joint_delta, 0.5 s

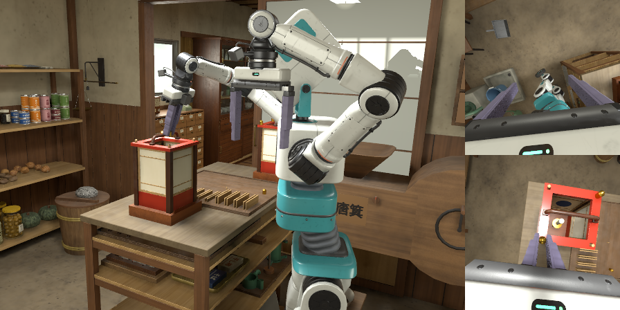R joints 128 9 -100 66 108 -98 75, 543 -66 355, 29 -12 -95, -36 -93 1, 17. L joints 37 143 -1 104 -33 115 -112, 180 400 431, 0 0 -100, 87 -50 0, 128. Torso joints 395. Base. Camera 111 1350 604, 13 -97 -22, -99 -14 3

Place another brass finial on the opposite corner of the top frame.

R486517491546492527525483 L499500501497501501499500 T499 B500500500
